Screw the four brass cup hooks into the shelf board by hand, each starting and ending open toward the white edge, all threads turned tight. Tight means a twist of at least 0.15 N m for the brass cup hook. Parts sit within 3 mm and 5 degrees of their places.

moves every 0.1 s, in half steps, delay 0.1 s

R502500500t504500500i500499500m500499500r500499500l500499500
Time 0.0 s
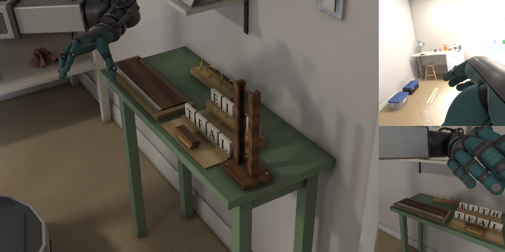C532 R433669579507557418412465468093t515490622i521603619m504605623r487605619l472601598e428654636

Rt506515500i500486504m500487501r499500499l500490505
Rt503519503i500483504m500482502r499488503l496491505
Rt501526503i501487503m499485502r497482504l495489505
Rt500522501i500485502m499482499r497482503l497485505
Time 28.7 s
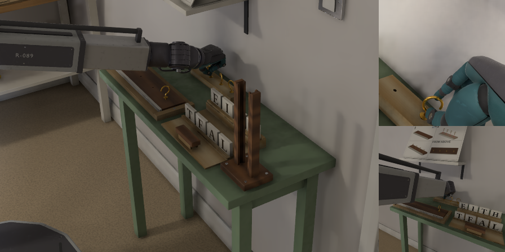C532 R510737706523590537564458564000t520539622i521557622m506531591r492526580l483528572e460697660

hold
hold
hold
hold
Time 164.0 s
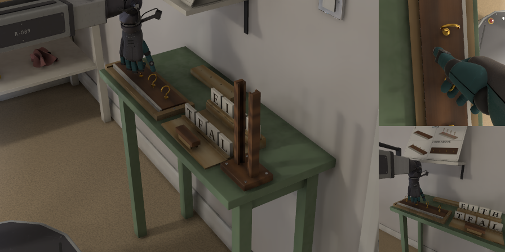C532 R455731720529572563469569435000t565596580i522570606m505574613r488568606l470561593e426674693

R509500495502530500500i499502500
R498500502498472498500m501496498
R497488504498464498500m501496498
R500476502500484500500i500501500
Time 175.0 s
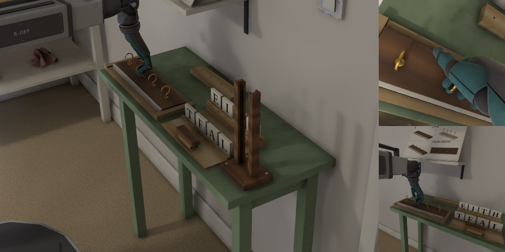C532 R441734708451585479581553525000t565596580i521588609m508584616r487585611l467574596e425675693

Ri490517496m512519499
R512508503i491515496m511519498
R517510506499498504500i490513496m511518497
R519510508i490513497m510519497
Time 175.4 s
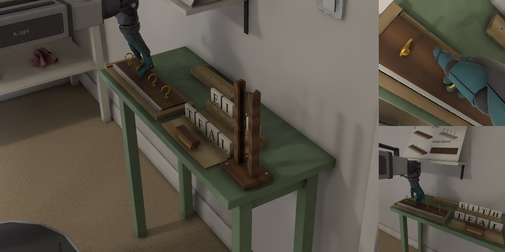C532 R440734707453585475579553531000t565596580i521592609m508588617r486586610l467576596e425675693

R523508507i491512497m510521497
R525506509m509523497
R523504509i492512497m509524496
R521498507m508525496
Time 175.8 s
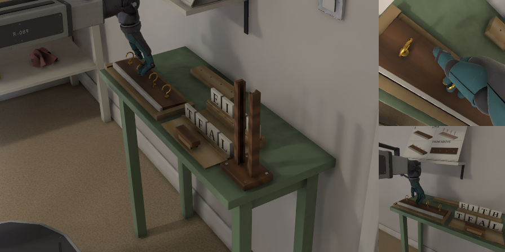C532 R442733708454585475579553532000t565596580i521590609m507587616r486586610l467576596e426674694

R517488506i492513498m508525496
R512476501i493512498
R507468493i495511499m497492502
R505478493i496506499m495486503
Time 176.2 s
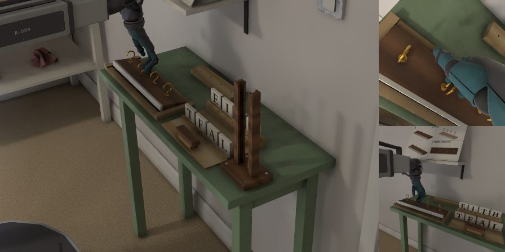C532 R444730710452584474578554532000t565596580i519597609m513613612r486586610l467576596e428670695

Ri496502499m495485503
Ri500496500m498489501
Ri504492501m498490501
Ri504492501m499491501
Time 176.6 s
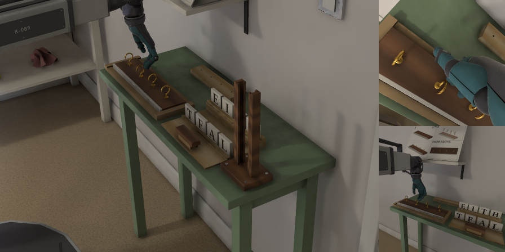C532 R444728709452584474578555532000t565596580i518596609m506600615r486586610l467576596e428669695

Ri503494500
Ri503496500
hold
hold
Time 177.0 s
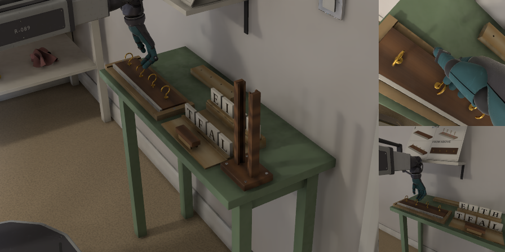C532 R444728709452584474578555532000t565596580i523589609m505593616r486586610l467576596e428669695

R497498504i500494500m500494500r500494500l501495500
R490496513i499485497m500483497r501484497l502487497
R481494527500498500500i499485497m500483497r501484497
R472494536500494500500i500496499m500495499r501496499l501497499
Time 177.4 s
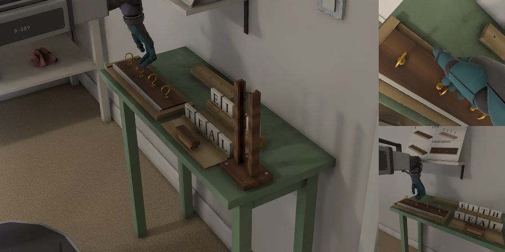C532 R442727711452584473578554531000t565596580i523577608m501585615r487574609l469566594e427669697

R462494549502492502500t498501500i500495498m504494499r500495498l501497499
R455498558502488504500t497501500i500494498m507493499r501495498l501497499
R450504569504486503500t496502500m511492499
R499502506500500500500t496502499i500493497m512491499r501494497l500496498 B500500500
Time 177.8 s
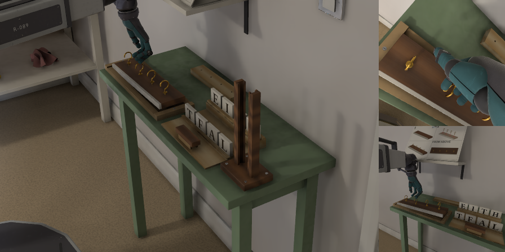C532 R440725714455584471580553529000t563597580i523571606m493590614r487568607l470563593e423667702

Rt496502499i500494497r501494497l500496498
hold
R495502511505492505500t497501499i499496497r500496498
Rt497501499i499496497r500496498l500498499
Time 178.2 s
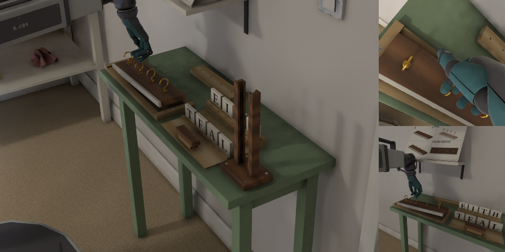C532 R440725713455584470581552526000t558599579i523565603m497589614r488562604l470559591e423667701

R495502511t497501499i500496497r500496498
R495502509i500496497r500497498
R497502506t498500500i500496497r500497497l501498499
Rt499500500i500496497r500497497
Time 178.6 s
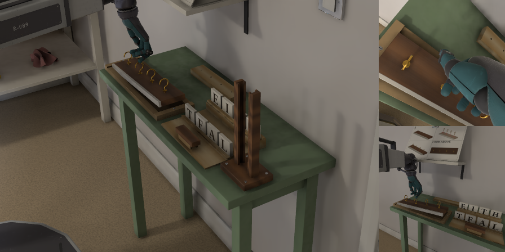C532 R440725713455584470581553527000t555600578i522560599m497589614r488558601l470557590e423667701

R499500504i500496497r500497497
R499500504i500497497r500497497l500498499
R498500502i500497497r500497497
R498500502i500497497r501497497l500498499
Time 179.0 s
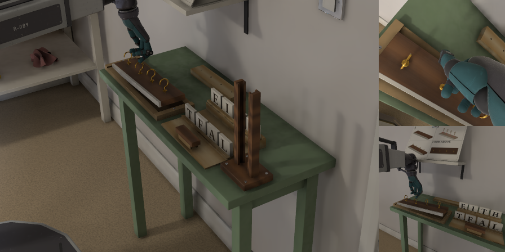C532 R441725712455584470580553527000t554600578i522555595m499588614r488554598l471555589e424667700

R500500502i500497497r501497497l500498499
R500500502i500497497r500497497
Rt499500500m504495499
R498502502m504497500
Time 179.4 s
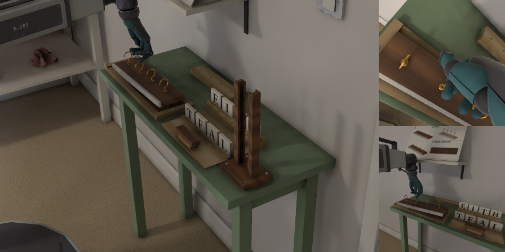C532 R441725712455584470580553528000t554600578i522552592m501588614r488551594l471553588e424667700

Ri500499499r500499499
R500504500m504498500
R500506500t501500500
R500506500t503499501
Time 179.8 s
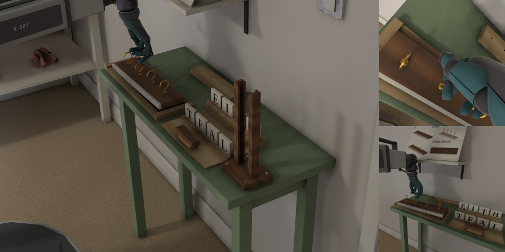C532 R441726711455584470580553528000t553600578i522551591m501589615r488549593l471553588e424668699

R500504502t504499501
R500504502t505499501m503498500
R502504500t504499501
R502504498t504499501
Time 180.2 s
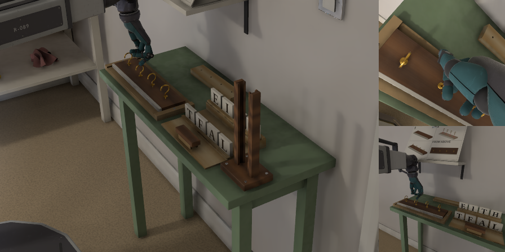C532 R441727711454584470580553528000t558599579i522551591m501589615r488549593l471553588e425669699

R504504498t503499500
R503504496t502499500
R503504494
Rt501499500
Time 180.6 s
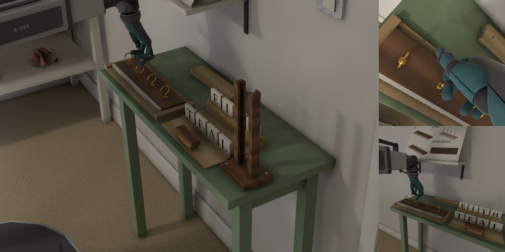C532 R442727710455584470580553529000t561598579i522551591m504587614r488549593l471553588e425669698

R501502496t501499500m501500500
hold
hold
R502500498t501500500
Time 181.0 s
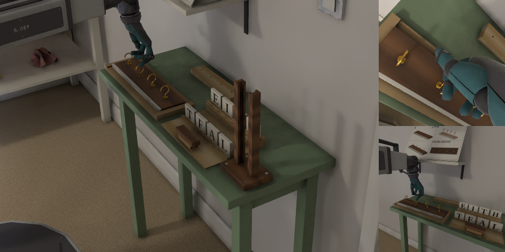C532 R442728710455584470579553529000t563596579i522551591m504586614r488549593l471553588e425669697

hold
Ri500501501r500501501l500501501
Rt501500500i501510509m500502501r499511509l499507504
Rt501499500i502527517m500505501r498527516l498514506
Ri502530516m500506502r498530516l497518506
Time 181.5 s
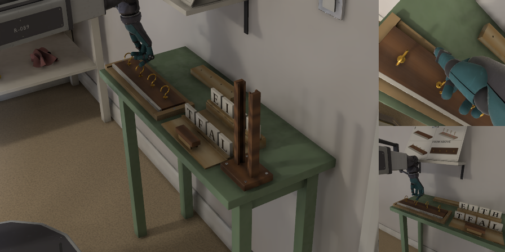C532 R442728710455584470579553529000t564596579i523560599m504587615r487559601l470559592e425669697

Ri500522509m500506501r500526509l498514504
Ri500516503m500505501r500516503l498511502
hold
Ri500506501m501502500
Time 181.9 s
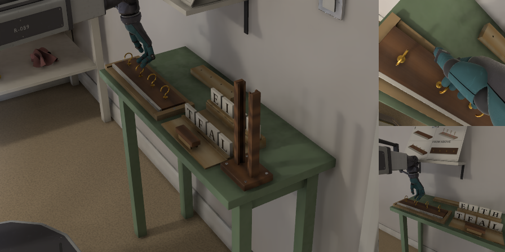C532 R442728710455584470579553529000t564596579i524586609m504594616r486586610l467575596e425669697

Rl500502500
hold
hold
hold
Rm500499500
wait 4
Rm500499500
hold
hold
R502500500m501499500
R504500499
R506500501m501499500
R508498503
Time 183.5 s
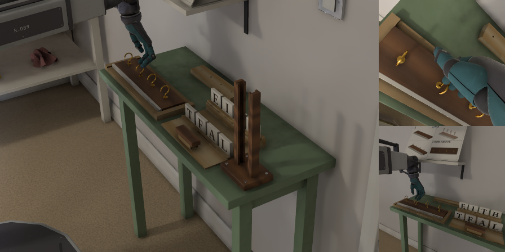C532 R443728710454584470579553529000t564596579i523588610m505593616r486587611l467577596e426669698

R508496503
R511494505
R511492505
R510488503m499500500
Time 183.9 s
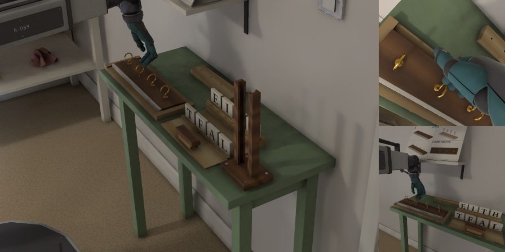C532 R444727711454584470579553529000t564596579i523588610m505592616r486587611l467577596e428668699

R508484501
R506480501
R504482499
R504486498
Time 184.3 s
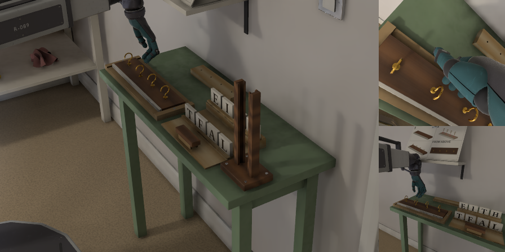C532 R446723712455584470579553529000t564596579i523588610m505592616r486587611l467577596e428665699

R502492498
hold
hold
R500500498i500495500m500495499r500495500l501496500
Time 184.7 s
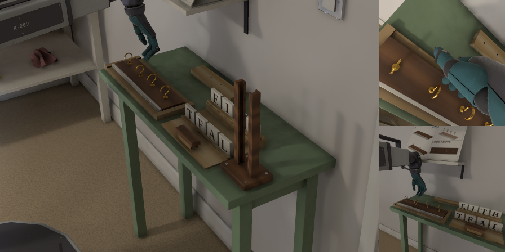C532 R446722712455584470579553529000t564596579i523588610m504592616r486587611l467577596e429664699

R499500494500498502500i499485497m500484497r501484497l502487498
R495502493502496502500i499485497m500483497r501484497
R493504489502496502500i500496499m500496499r501496499l500497499
R490504487502494502500i500496499m500496499r500496499l500497499
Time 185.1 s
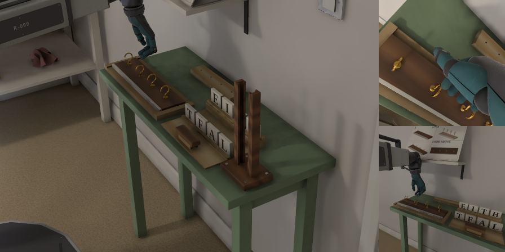C532 R444722710454584470578554532000t564596579i523575607m505577613r487573608l469565594e428665698

R490504487504494503500t498501500i500496498m500495498r500496498l500497499
R491504489504494503500t496502500i500495498m500494498r500495498l501496499
R493506489502494502500t494503499i500494498m500494497r501495498l501496499
R495508491t501499501i500499500m500499500r500498500l501498499
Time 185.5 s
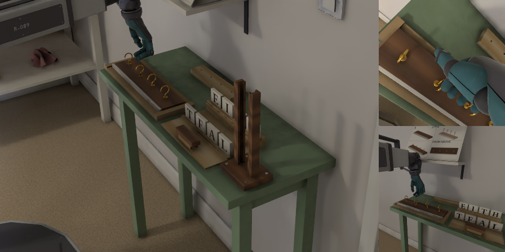C532 R442723708454584470576554537000t561597579i523571606m505573612r487569607l469563593e426666694

R497512494500498502500r500499500
R499514496t504498501
R502514498
R502510500
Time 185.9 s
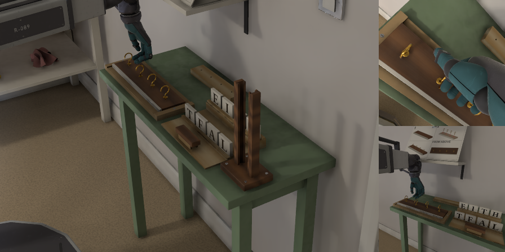C532 R442726707454583470575555537000t564596580i523571606m505573612r487568607l470561593e426668694

R502506500
hold
hold
hold
R500516498
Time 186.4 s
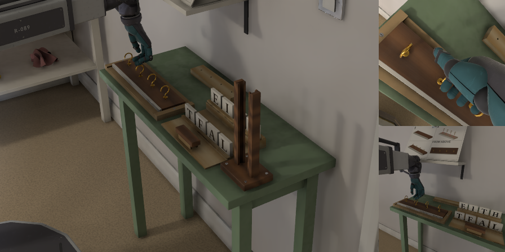C532 R442727708454583470575555537000t564596580i523571606m505573612r487568607l470561593e426669694

R500532498
R502538500
R502532500502504500500
R499520506504530501500
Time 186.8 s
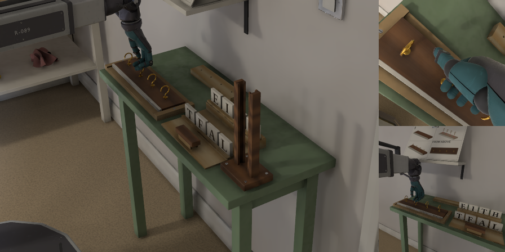C532 R441733708454583470575555537000t564596580i523571606m504573612r487568607l470561593e426675694

R498506512504554503500
R500500512504556503500
R500498512504550501500m501500500
R501498510502544502500
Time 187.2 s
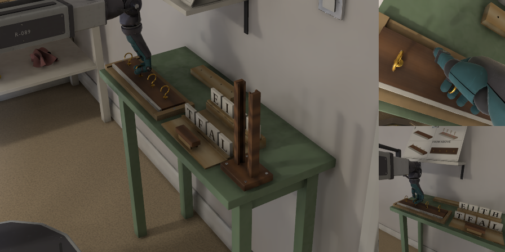C532 R441735711445583490582556511000t564596580i523571606m504574612r487568607l470561593e426675694

R501498510502536502500
R503498506502522502500m502496498
R502498500i499500501m501494497
Rm500493497
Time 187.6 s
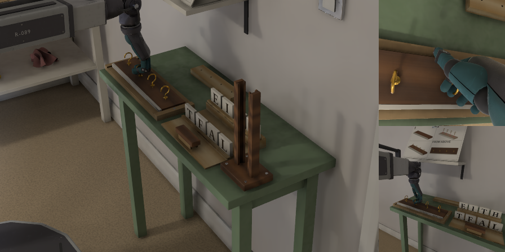C532 R441735713444582504582557493000t564596580i523570606m506577613r487568607l470561593e426675694

hold
Ri499501500m499493497
Rm500493497
Rm500493497
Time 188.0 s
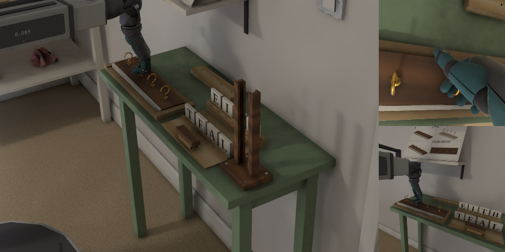C532 R441735713444582504582557493000t564596580i522570606m505575612r487568607l470561593e426675694

Rm500493497
R502498500500504500500m500492497
R502500502500512500500
R500500500500514500500m499492496
R500500498i500501500
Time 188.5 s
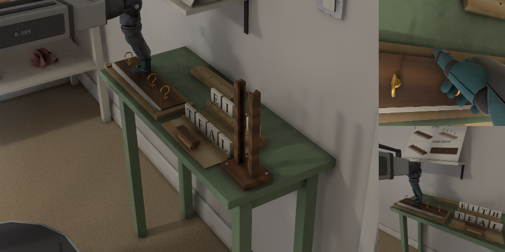C532 R441735714444582507582557489000t564596580i522570606m505573612r487568607l470561593e426676694

hold
hold
Rm500495498
Ri500501500
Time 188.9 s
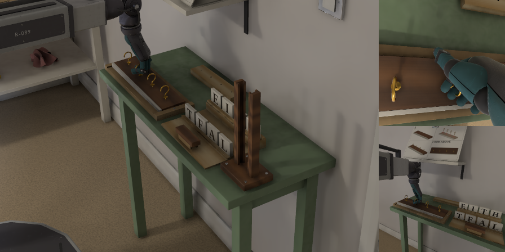C532 R441735714444582508582557488000t564596580i522571606m504571611r487568607l470561593e426676694

hold
R502498498500506500500m500496499
R502500500500514500500
R502500502500514502500m501497499
hold
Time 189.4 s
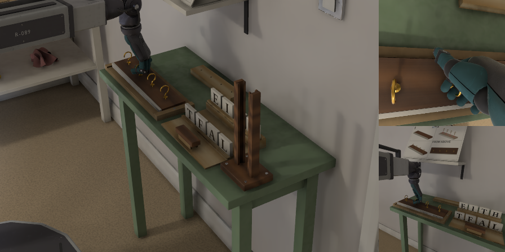C532 R441735714444582511581557484000t564596580i522571606m504571611r487568607l470561593e426676694

hold
Rm500498499
Rm500499499
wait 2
R500500486498456496500i500510503m500509503r500510503l498508503
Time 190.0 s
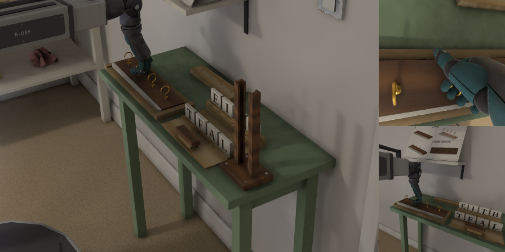C532 R441735715444582512580557483000t564596580i523571606m505572611r487568607l470561593e426676695

R499500474495414495500i501518504m500517505r499516504l498513503
R503500473495410495500i501520503m500519504r499516504l498513502
R505500479496428497500i501518501m500519503r499511502l499509501
R505500489496460499500i500505500m500518500
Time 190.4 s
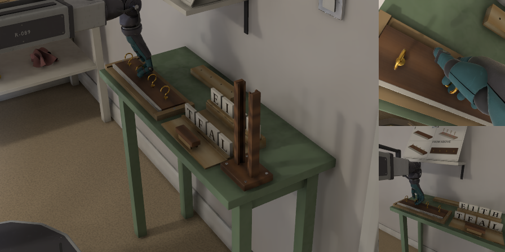C532 R441736708451584474577555532000t564596580i524594610m505590616r486586611l468575596e426676693

R504500498498486498500i500498500m500515500
R504502501i500494500
R508504503
R511504505m501511499
